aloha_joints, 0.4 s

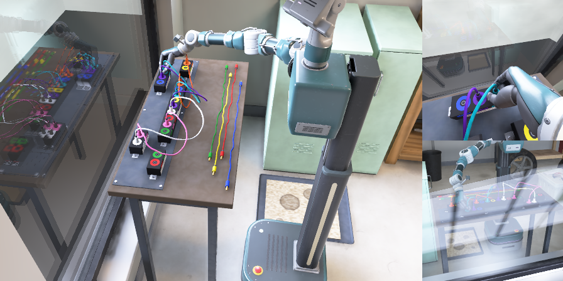R joints 58 53 -60 36 111 -38 3, 687 -493 57, 26 52 -81, 86 -50 -4, 0, tips 17 41 123, 18 53 125, 6 45 63, -10 43 56, -22 42 51. Torso joints 741. Base. Camera 194 1062 1120, 12 -72 -69, -99 -17 0
[1.009, 0.919, -1.053, 0.631, 1.937, -0.666, 0.049, 0.00, 0.017, 0.041, 0.123, 0.018, 0.053, 0.125, 0.006, 0.045, 0.063, -0.010, 0.043, 0.056, -0.022, 0.042, 0.051, 0.741, 0.000, 0.000, 0.000]

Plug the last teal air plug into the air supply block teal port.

[1.013, 0.929, -1.052, 0.637, 1.934, -0.674, 0.053, 0.09, 0.015, 0.031, 0.124, 0.014, 0.068, 0.125, 0.006, 0.044, 0.069, -0.010, 0.041, 0.061, -0.022, 0.040, 0.055, 0.741, 0.000, 0.000, 0.001]
